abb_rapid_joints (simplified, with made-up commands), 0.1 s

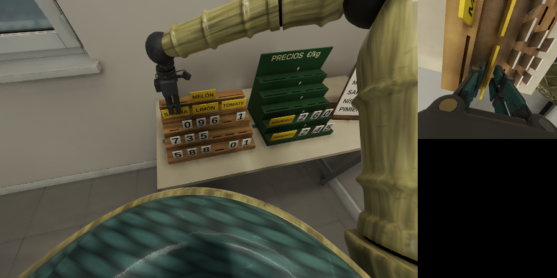R joints 120 -5 71 97 -60 -68 -29, 545 312 165, 0 0 -100, -86 -50 0, 20. Torso joints 541. Base. Head 18 53. Camera 121 23 601, 57 19 -80, 31 -95 0
MoveAbsJ [120.4,-5.2,71.3,96.6,-59.7,-68.0,-29.5], v10, fine, tool0;
g_MoveTo 20.0;
Set_torso [541.3];
Set_base [0.0,0.0,0.0];
Set_head [18.0,53.0];

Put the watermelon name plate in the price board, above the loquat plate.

MoveAbsJ [120.2,-5.3,70.9,97.0,-60.1,-67.2,-29.3], v50, fine, tool0;
Set_head [18.1,52.9];
